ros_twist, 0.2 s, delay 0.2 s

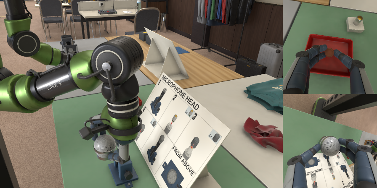R 347 -333 269, -27 47 -84, -40 74 54, 43, tips 0 -32 144, 12 28 146, -12 29 146. L 504 321 47, 64 15 -76, 23 -97 0, 15, tips 0 17 145, 12 -15 146, -12 -17 146. Base. Camera 333 -773 632, 19 86 -46, 98 -21 1

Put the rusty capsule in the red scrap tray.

right_twist: {linear: {x: 0.000, y: 0.000, z: 0.000}, angular: {x: 0.00, y: 0.00, z: 0.00}}
right_gripper: {position: 0.028}
right_thumb: {thumb_x: 0.000, thumb_y: 0.000, thumb_z: 0.000}
right_index: {index_x: 0.000, index_y: 0.000, index_z: 0.000}
right_middle: {middle_x: 0.000, middle_y: 0.000, middle_z: 0.000}
left_twist: {linear: {x: 0.000, y: 0.000, z: 0.000}, angular: {x: 0.00, y: 0.00, z: 0.00}}
left_gripper: {position: 0.019}
left_thumb: {thumb_x: 0.000, thumb_y: 0.022, thumb_z: 0.007}
left_index: {index_x: 0.000, index_y: -0.015, index_z: 0.005}
left_middle: {middle_x: 0.000, middle_y: -0.021, middle_z: 0.005}
cmd_vel: {linear: {x: 0.000, y: 0.000}, angular: {z: 0.00}}
